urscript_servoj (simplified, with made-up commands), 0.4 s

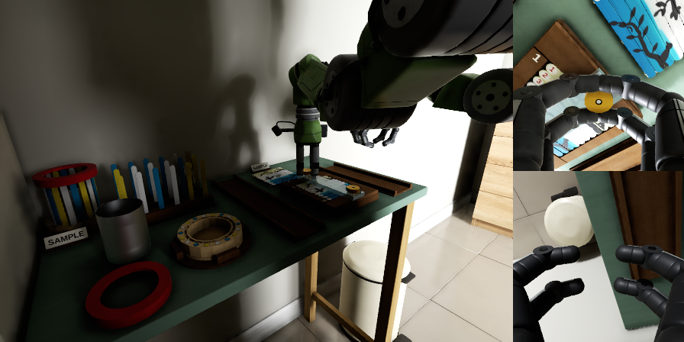R joints 10 -17 54 78 116 152 30, 448 -263 79, 0 0 -100, 24 97 0, 32, tips 19 -24 131, 18 24 131, -18 23 130, -18 -23 130. L joints -29 -2 51 53 46 -128 -146, 475 -21 35, 0 0 -100, 76 -65 0, 0, tips 19 5 130, 18 -4 130, -18 -4 131, -18 4 131. Torso joints 704. Base. Camera -18 440 280, 81 -50 -33, -54 -84 -4
right: servoj([0.1763, -0.3022, 0.9379, 1.3680, 2.0300, 2.6583, 0.5235])
right: rq_move(191)
right: set_thumb([0.019, -0.024, 0.131])
right: set_index([0.018, 0.024, 0.131])
right: set_middle([-0.018, 0.023, 0.130])
right: set_ring([-0.018, -0.023, 0.130])
left: servoj([-0.5045, -0.0373, 0.8960, 0.9201, 0.7969, -2.2283, -2.5439])
left: rq_move(255)
left: set_thumb([0.019, 0.005, 0.130])
left: set_index([0.018, -0.004, 0.130])
left: set_middle([-0.018, -0.004, 0.131])
left: set_ring([-0.018, 0.004, 0.131])
set_torso([0.704])
set_base([0.000, 0.000, 0.0000])

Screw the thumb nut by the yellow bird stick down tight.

right: servoj([0.1763, -0.3042, 0.9393, 1.3693, 2.0293, 2.6590, 0.5228])
left: servoj([-0.5049, -0.0247, 0.8704, 0.9419, 0.8063, -2.2444, -2.7516])
left: rq_move(213)
left: set_thumb([0.019, 0.018, 0.130])
left: set_index([0.018, -0.020, 0.130])
left: set_middle([-0.018, -0.019, 0.130])
left: set_ring([-0.018, 0.018, 0.131])
